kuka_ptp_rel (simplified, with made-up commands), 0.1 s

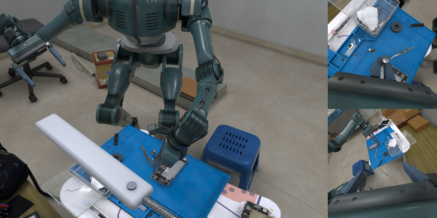R joints 21 52 3 117 -84 84 -13, 435 -238 756, 34 72 -60, 78 -57 -24, 110. L joints 58 15 -31 47 64 -93 -83, 602 151 564, -4 -49 -87, -99 10 -1, 9. Torso joints 98. Camera 1133 235 1196, -78 -9 -61, -13 99 2

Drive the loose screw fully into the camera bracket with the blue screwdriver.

L: PTP_REL {A1 0.34, A2 -0.14, A3 0.03, A4 -0.66, A5 0.12, A6 -0.06, A7 -0.86}
L: GRIP(0.0)
